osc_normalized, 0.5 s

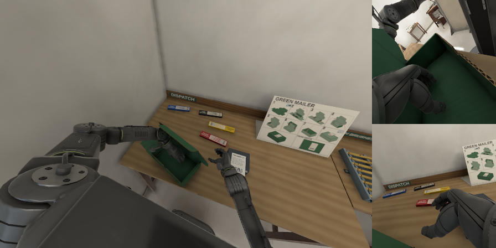R 457 19 125, 26 74 -62, 95 -31 3, 50, tips 13 8 105, 18 71 106, 3 71 105, -10 71 103, -23 73 92. L 396 217 23, 4 -3 -100, 18 98 -2, 48, tips 12 -9 104, 18 -70 105, 3 -70 105, -10 -70 102, -23 -72 92. Base. Head 24 49. Camera 124 33 730, 59 26 -76, 40 -92 0

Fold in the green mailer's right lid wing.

[-0.004, -0.003, 0.002, 0.000, 0.000, 0.000, -0.26, 0.000, 0.000, 0.000, 0.000, 0.000, 0.000, 0.000, 0.000, 0.000, 0.000, 0.000, 0.000, 0.000, 0.000, 0.000, 0.000, -0.018, -0.096, 0.039, 0.097, -0.068, -0.20, 0.000, 0.000, 0.000, 0.000, 0.000, 0.000, 0.000, 0.000, 0.000, 0.000, 0.000, 0.000, 0.000, 0.000, 0.000, 0.000, 0.000, 0.000, 0.000, 0.000]
